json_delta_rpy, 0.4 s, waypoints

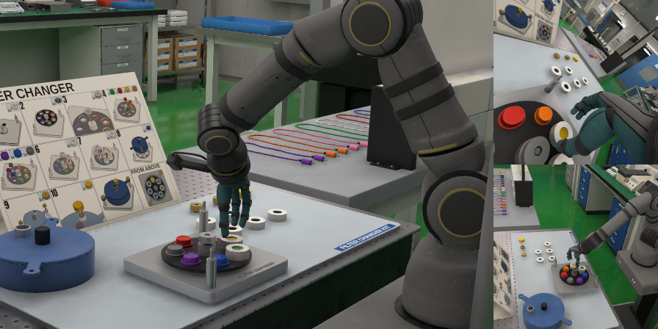R 470 -25 81, 0 0 -100, 30 -96 0, 46, tips 13 9 105, 20 68 105, 5 68 105. Base. Camera -357 995 537, 60 -76 -26, -78 -63 4

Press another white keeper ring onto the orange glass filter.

{"arm": {"position": {"x": 99.4, "y": -115.8, "z": -2.2}, "rotation": {"roll": -0.3, "pitch": 0.2, "yaw": 14.5}, "thumb": {"thumb_x": 0.3, "thumb_y": 0.3, "thumb_z": 0.1}, "index": {"index_x": 0.0, "index_y": 0.6, "index_z": 0.0}, "middle": {"middle_x": 0.1, "middle_y": 0.6, "middle_z": 0.0}}, "base": {"forward": 0.1, "left": 0.1, "turn_left": 0.0}}
